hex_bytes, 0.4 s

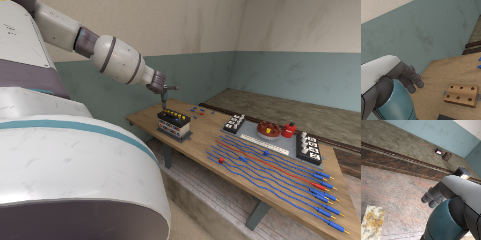R 678 138 -72, 0 100 1, 94 0 33, 119, tips 21 -14 152, 30 130 154, 6 130 155. L -109 325 775, -1 96 29, 10 29 -95, 80, tips 20 -10 153, 34 -111 155, 9 -110 155. Base. Head 70 31. Camera 497, 0 51 86, 100 0 0

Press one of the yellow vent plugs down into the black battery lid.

83A8177F88047F380000080080080080080080080080080080580F83680080080041C81182F7FE800800800800800800800800800800800
